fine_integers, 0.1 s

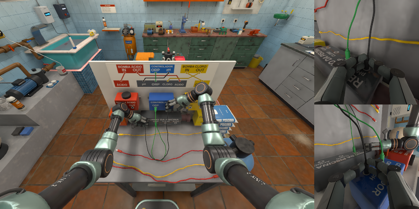R 595 -71 238, 7 71 -70, -2 71 71, 5, tips 0 -12 144, 12 8 145, -12 11 146. L 595 89 68, 7 -57 -82, -1 82 -57, 5, tips 0 12 144, 12 -8 146, -12 -11 146. Base. Head 0 46. Camera 121 0 763, 70 0 -71, 0 -100 0
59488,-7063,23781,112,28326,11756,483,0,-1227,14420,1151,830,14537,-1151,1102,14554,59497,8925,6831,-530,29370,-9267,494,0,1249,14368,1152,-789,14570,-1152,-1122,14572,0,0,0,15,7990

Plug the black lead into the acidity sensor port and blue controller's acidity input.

60260,-7069,23911,156,28257,11748,0,0,1913,12431,1152,-1588,13197,-1152,-1356,13284,60392,8919,7064,-514,29269,-9253,0,0,-1807,12481,1152,1692,13219,-1152,1310,13261,3,1,1,22,7988
